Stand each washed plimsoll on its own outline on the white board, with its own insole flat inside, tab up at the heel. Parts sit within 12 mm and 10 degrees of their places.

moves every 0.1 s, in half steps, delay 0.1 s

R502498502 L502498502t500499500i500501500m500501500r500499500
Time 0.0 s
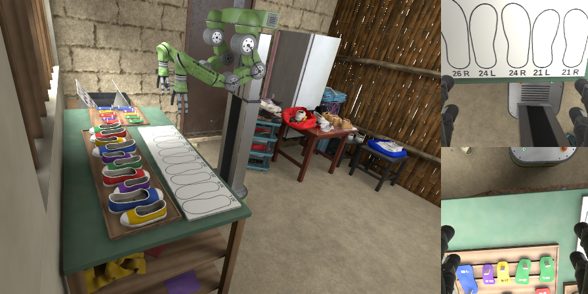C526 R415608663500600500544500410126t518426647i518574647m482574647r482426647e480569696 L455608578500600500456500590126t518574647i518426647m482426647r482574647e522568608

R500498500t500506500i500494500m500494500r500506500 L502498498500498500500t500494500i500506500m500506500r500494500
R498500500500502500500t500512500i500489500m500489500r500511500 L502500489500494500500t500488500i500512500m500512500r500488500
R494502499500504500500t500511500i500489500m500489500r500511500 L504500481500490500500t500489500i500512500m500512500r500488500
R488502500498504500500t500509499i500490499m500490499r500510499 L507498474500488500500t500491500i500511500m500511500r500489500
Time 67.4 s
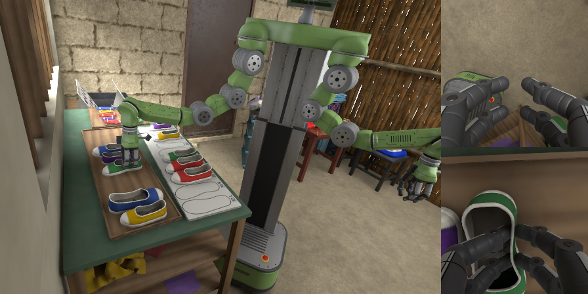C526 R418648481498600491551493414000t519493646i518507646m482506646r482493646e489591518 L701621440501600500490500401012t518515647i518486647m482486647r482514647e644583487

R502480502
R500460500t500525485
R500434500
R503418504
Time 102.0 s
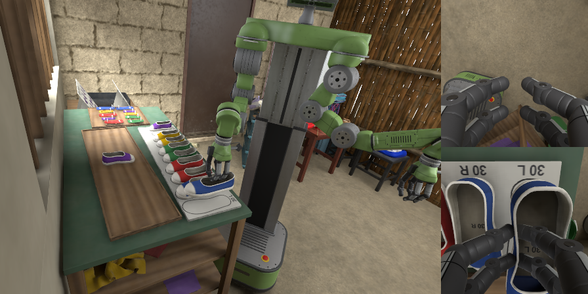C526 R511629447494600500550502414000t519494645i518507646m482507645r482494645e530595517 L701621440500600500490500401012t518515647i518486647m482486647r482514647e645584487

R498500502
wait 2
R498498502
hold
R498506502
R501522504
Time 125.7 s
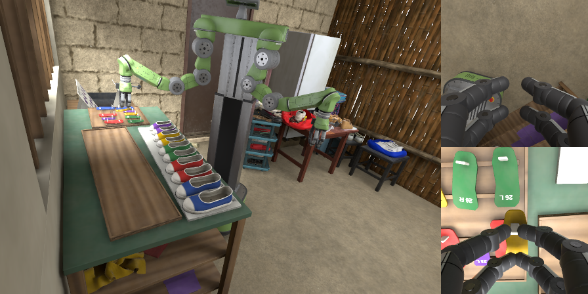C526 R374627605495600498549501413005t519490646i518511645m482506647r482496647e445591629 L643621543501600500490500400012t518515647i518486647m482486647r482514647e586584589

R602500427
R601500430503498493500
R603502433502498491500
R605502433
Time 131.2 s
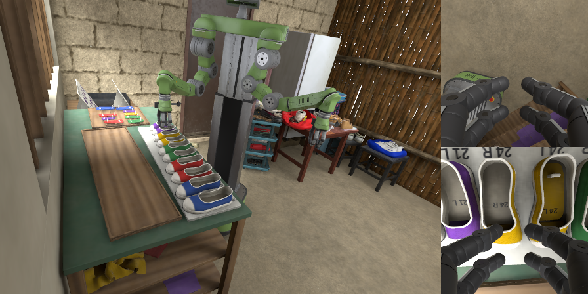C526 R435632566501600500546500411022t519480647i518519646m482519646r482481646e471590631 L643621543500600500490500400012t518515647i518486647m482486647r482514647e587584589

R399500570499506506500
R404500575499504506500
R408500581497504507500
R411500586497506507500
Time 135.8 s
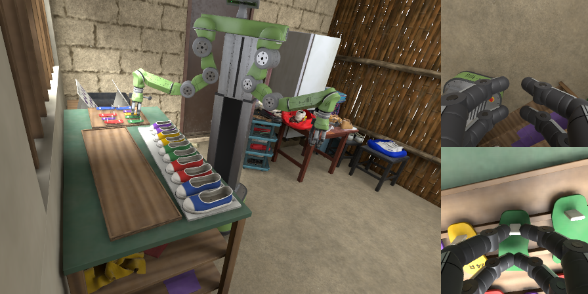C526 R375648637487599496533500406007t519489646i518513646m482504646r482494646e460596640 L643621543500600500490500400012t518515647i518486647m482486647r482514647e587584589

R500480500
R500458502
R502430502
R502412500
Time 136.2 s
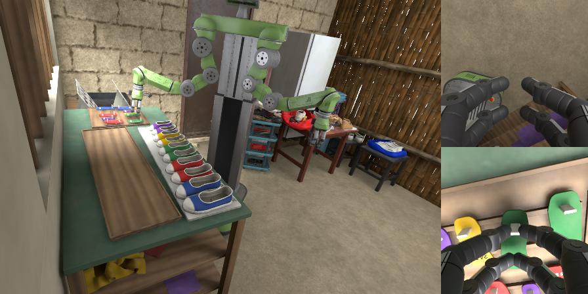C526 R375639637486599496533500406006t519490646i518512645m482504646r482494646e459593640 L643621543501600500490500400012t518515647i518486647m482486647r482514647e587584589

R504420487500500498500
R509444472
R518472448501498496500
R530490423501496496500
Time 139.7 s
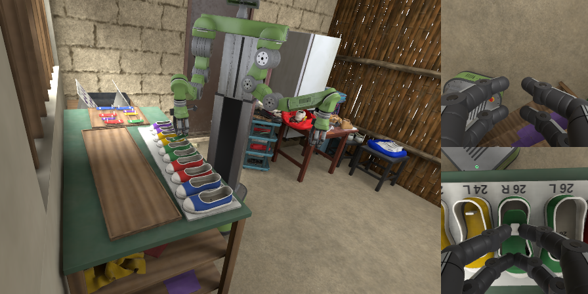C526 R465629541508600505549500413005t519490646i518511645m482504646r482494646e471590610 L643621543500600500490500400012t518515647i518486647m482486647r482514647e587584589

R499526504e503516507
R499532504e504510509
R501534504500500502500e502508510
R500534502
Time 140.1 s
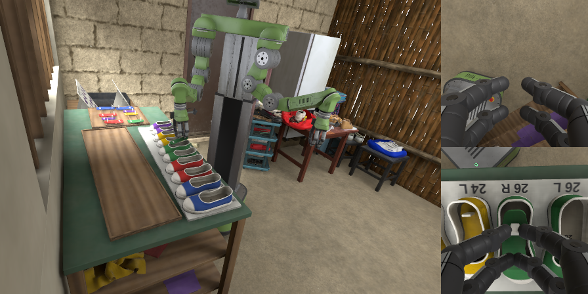C526 R464634541507600504549500413005t519490646i518511645m482504646r482494646e472592612 L643621543500600500490500400012t518515647i518486647m482486647r482514647e587584589

R500530502496500503500
R501522504495500507500t500511495i500486494m500483491r500517491
R503516506494500511500t500504498i500495498m500494497r500506497
R505510505492500514500t500499500i500501500m500501500r500499500
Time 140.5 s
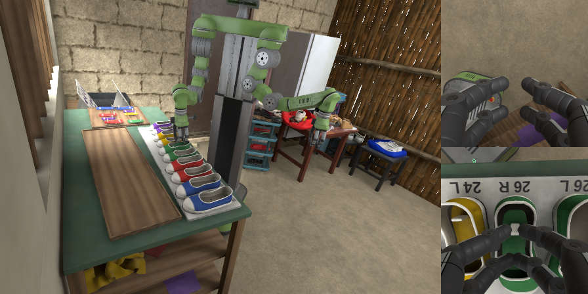C526 R465641541504600503549501413005t519490646i518512645m482504646r482494646e473596614 L643621543500600500490500400012t518515647i518486647m482486647r482514647e587584589

Rt500499500i500501500m500501500r500499500
R501500504496500503500t500498500i500501500m500501500r500499500
R498500502t500498500i500501500m500502500r500498500
Rt500496500i500503500m500503500r500497500
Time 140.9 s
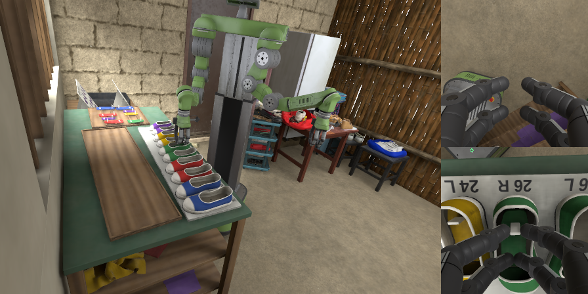C526 R465642542498600499549500413010t519488646i518514646m482506646r482491647e474598617 L643621543500600500490500400012t518515647i518486647m482486647r482514647e587584589

hold
Rt500498500m500504500r500496500
Ri500499500m500504500r500496500
Ri500498500
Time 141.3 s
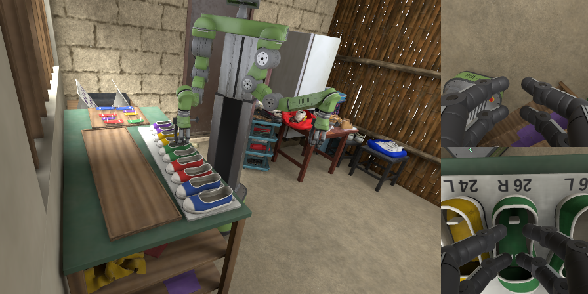C526 R465642542498600499549500413016t519485646i518517646m482509646r482488647e474598617 L643621543500600500490500400012t518515647i518486647m482486647r482514647e587584589

R498496502
R498480502m500502500r500498500
R496462503t500498500i500502500m500506500r500496500
R487452505502500498500t500497500i500504500m500507500r500495500
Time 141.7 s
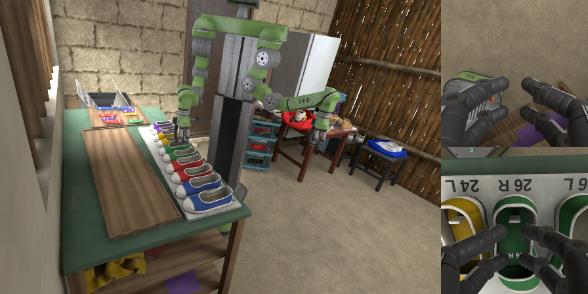C526 R465639542498600499549500413014t519484646i518515646m482513646r482485647e474596616 L643621543500600500490500400012t518515647i518486647m482486647r482514647e587584589

R471456510
R444472517502500498500r500498500
R419490524
R397500534t500499501
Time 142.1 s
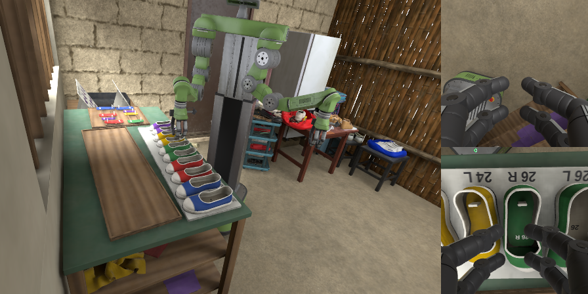C526 R457632544500600500549500413021t519481646i518519646m482519646r482481647e471592616 L643621543500600500490500400012t518515647i518486647m482486647r482514647e587584589

R386500544500500500500
R386498552
R389500560498500502500i500501501
R395500569499500506500
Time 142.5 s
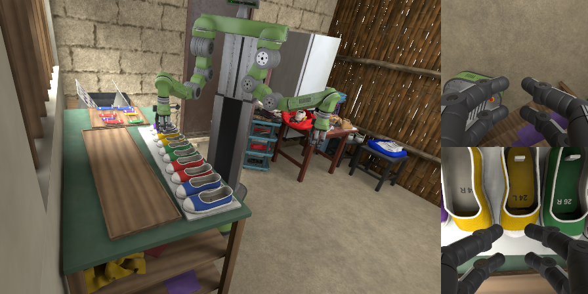C526 R436632552500600500549500413022t519481647i518519646m482519646r482481647e466592619 L643621543500600500490500400012t518515647i518486647m482486647r482514647e587584589

R399500576497500507500
R406500583497500507500
R411500588499500506500e496498531
R418500595499500506500e498496531
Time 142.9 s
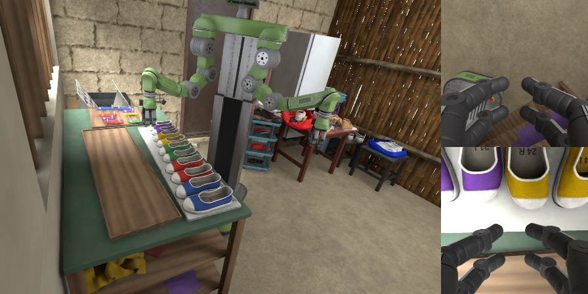C526 R412632570497600497549499413023t519481647i518520647m482519646r482481647e463592627 L643621543500600500490500400012t518515647i518486647m482486647r482514647e587584589

R424500602499500506500e502498530 Le500502500
R433502609497500507500e506504531
R442504611497500507500e510506529
R449504616499500506500e511504526
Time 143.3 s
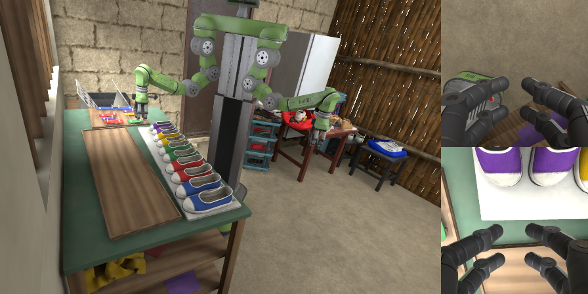C526 R396632592493600495549499413023t519481647i518520647m482519646r482481647e464593633 L643621543500600500490500400012t518515647i518486647m482486647r482514647e587585589

R455506617499500506500e511502524
R466506608499500506500
R475506592
R484506566501500504500
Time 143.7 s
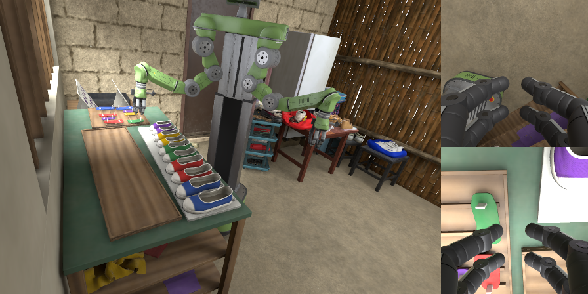C526 R388633613490599493549499413023t519481647i518520647m482519646r482481647e465593637 L643621543500600500490500400012t518515647i518486647m482486647r482514647e587585589

R491506540
R496504519
hold
hold
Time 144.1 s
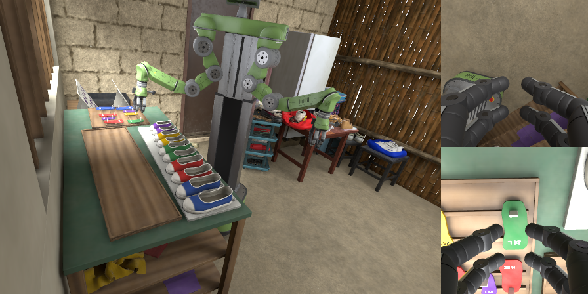C526 R385635623488599493550500413023t519481647i518520647m482519646r482481647e466593638 L643621543500600500490500400012t518515647i518486647m482486647r482514647e587585589

R500498502
hold
R500502502
R498514498
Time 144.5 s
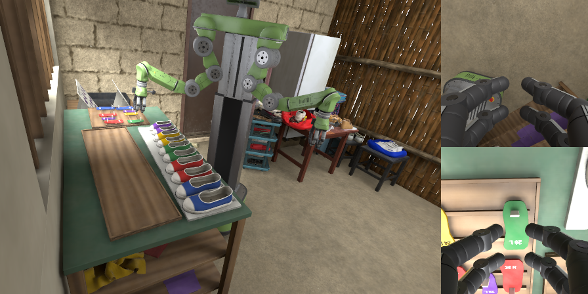C526 R385634623488599493549500413023t519481647i518520647m482519646r482481647e466593638 L643621543500600500490500400012t518515647i518486647m482486647r482514647e587585589

R497526496
R498538498
R498546498
R498540500
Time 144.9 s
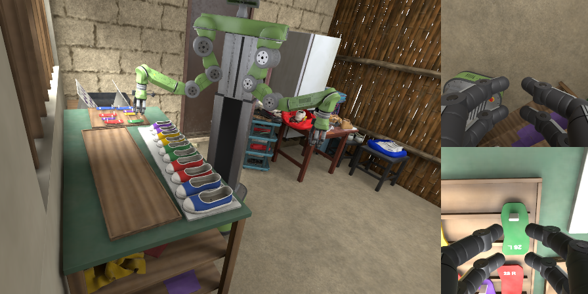C526 R385640622488599493549500413023t519481647i518520647m482519646r482481647e466595638 L643621543500600500490500400012t518515647i518486647m482486647r482514647e587585589

R500532500t500504500i500496500m500498500r500503500
R500520502t500506500i500494500m500495500r500505500
R500512502t500506500i500494500r500505500
Rt500506500i500494500m500495500r500505500
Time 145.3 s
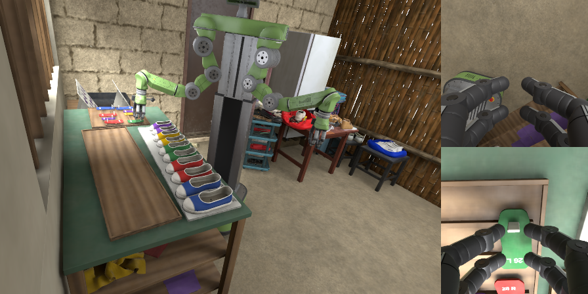C526 R385647622488599493549500413015t519485647i518516647m482516647r482484647e467598638 L643621543500600500490500400012t518515647i518486647m482486647r482514647e587585589

Rt500506500i500494500m500495500r500505500
Rt500501499i500499499m500495500r500505500
Rt500500499m500495500r500505500
Rm500495500r500505500
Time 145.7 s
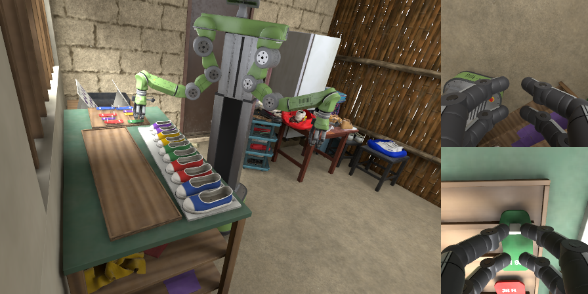C526 R385647622488599493549500413011t519487648i518514648m482512647r482489647e467598638 L643621543500600500490500400012t518515647i518486647m482486647r482514647e587585589

Rm500495500r500505500
Rm500497500r500502500
Rt500507497i500490496m500492496r500508496
Rt500513494i500482492m500484491r500516491
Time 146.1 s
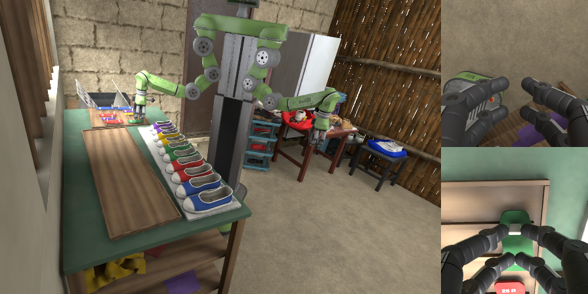C526 R385648622488599493549500413012t519487647i518515647m482507647r482493647e467598638 L643621543500600500490500400012t518515647i518486647m482486647r482514647e587585589

Rt500517492i500476488m500479487r500521487
Ri500478490m500480489
Rt500515493i500478490r500520489
hold
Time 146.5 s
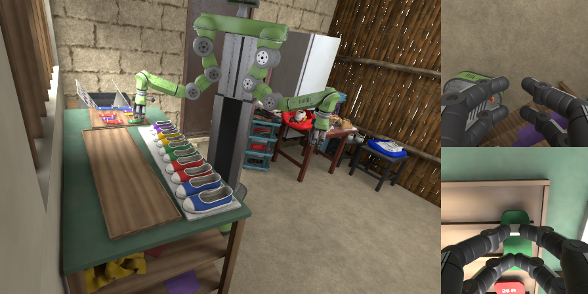C526 R385648622488599493549500413006t519489646i518512646m482505645r482495645e467598638 L643621543500600500490500400012t518515647i518486647m482486647r482514647e587585589

R502500500
hold
hold
hold
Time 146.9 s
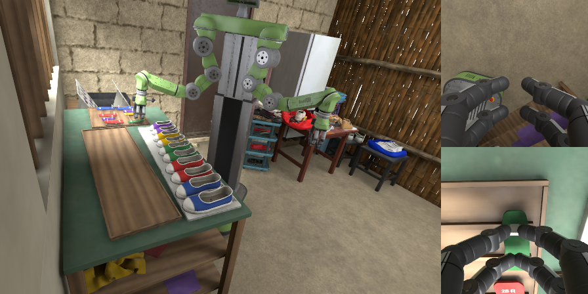C526 R385648622488599493549500413005t519490646i518511645m482505645r482495645e467598638 L643621543500600500490500400012t518515647i518486647m482486647r482514647e587585589

R500480502
R500458502
R498430502
R500414500
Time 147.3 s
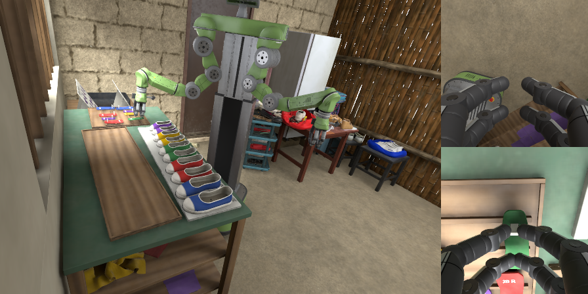C526 R385639622488599493549500413005t519490646i518511645m482505645r482495645e466595638 L643621543501600500490500400012t518515647i518486647m482486647r482514647e587585589

R504422489
R511444471500502498500
R522472445501502496500
R529490419503500495500
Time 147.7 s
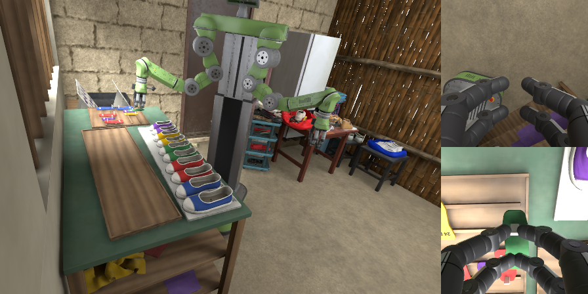C526 R387627616489599494549500413005t519490646i518511645m482505645r482495645e465591637 L643621543501600500490500400012t518515647i518486647m482486647r482514647e587585589

R540498401503500495500
R550500389501500494500
R559500385501500494500
R564500388501500494500
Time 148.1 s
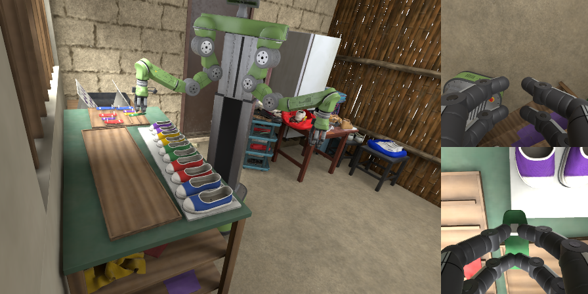C526 R396627595492600496549501413005t519490646i518511645m482505645r482495645e464591634 L643621543501600500490500400012t518515647i518486647m482486647r482514647e587585589

R567500391501500494500
R571500393501502494500
R578500397501502494500
R581500401501500494500
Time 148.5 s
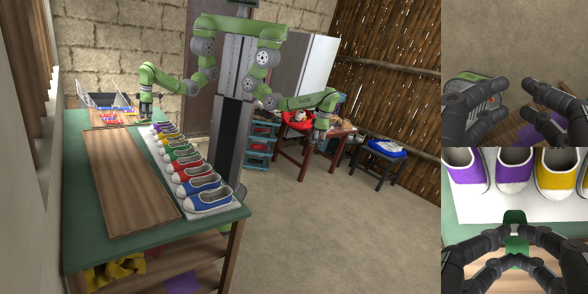C526 R413627569496600499548501412005t519490646i518511645m482505645r482495645e463590625 L643621543501600500490500400012t518515647i518486647m482486647r482514647e587585589

R586500406502500491500
R591498409
R593500413501500494500
R598500416500500492500
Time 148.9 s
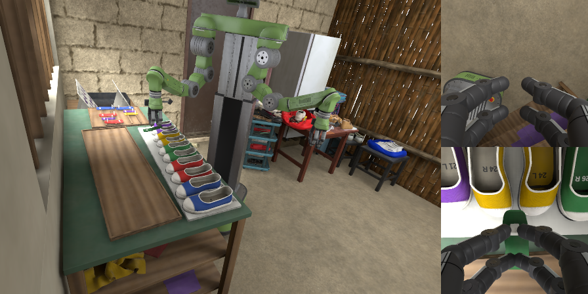C526 R433627549500600501548501412005t519490646i518511645m482505645r482495645e464589614 L643621543501600500490500400012t518515647i518486647m482486647r482514647e587585589

R601500422500502492500
R604502427501502494500
R607504433501500494500
R608504437500500492500
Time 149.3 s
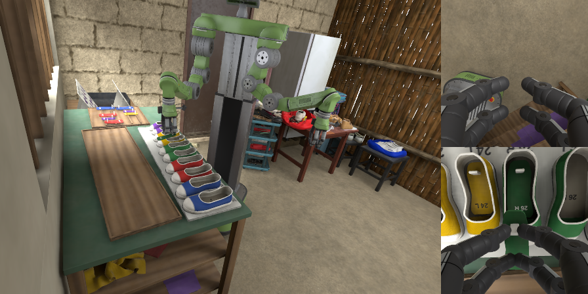C526 R455627532504600504547501412005t519490646i518511645m482505645r482495645e468588602 L643621543501600500490500400012t518515647i518486647m482486647r482514647e587585589

R600502446500500492500
R587502457501500494500
R561504470
R535504483499500496500
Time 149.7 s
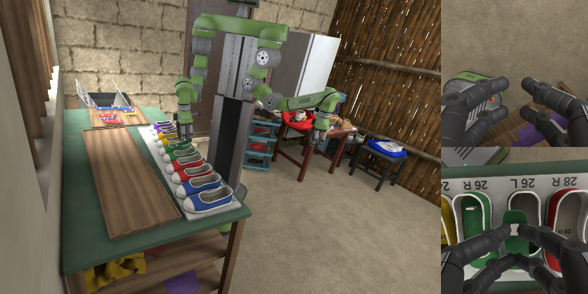C526 R473628523507600505547501412005t519490646i518511645m482505645r482495645e473588594 L643621543500600500490500400012t518515647i518486647m482486647r482514647e587585589

R515502495
hold
hold
hold
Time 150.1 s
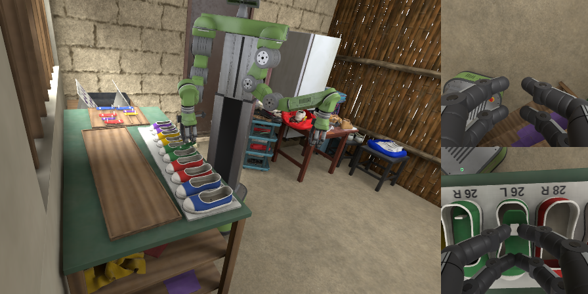C526 R477629521509600505547500412005t519490646i518511645m482505645r482495645e474589592 L643621543500600500490500400012t518515647i518486647m482486647r482514647e587584589

R498498502
Rt500515493i500481491
hold
R496498503
hold
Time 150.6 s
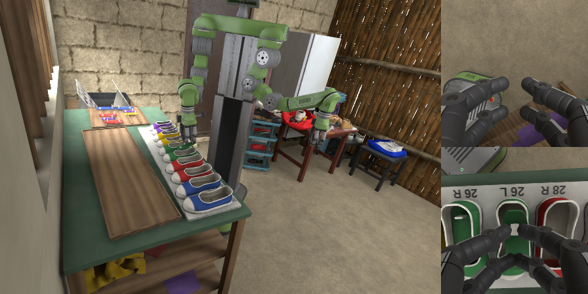C526 R476629521509599505547500412005t519490646i518511645m482505645r482495645e474589592 L643621543500600500490500400012t518515647i518486647m482486647r482514647e587585589

hold
hold
R499506504498500502500
R497516507497500505500
R499526506499498504500e504512509
